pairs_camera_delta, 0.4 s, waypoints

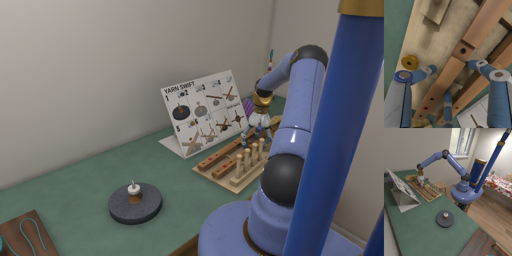R 275 64 1191, -1 88 47, -74 -33 59, 76, tips 0 -34 146, 46 26 147, -45 26 147. Base. Camera 1471, 1 -88 -47

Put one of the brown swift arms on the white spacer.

position x=+1 y=+2 z=+1 rotation rx=+0.0 ry=-0.1 rz=-0.8 grip=-21 thumb thumb_x=+0 thumb_y=+15 thumb_z=+2 index index_x=-17 index_y=-9 index_z=+0 middle middle_x=+16 middle_y=-9 middle_z=+0 | base forward=+1 left=+0 turn_left=+0.0
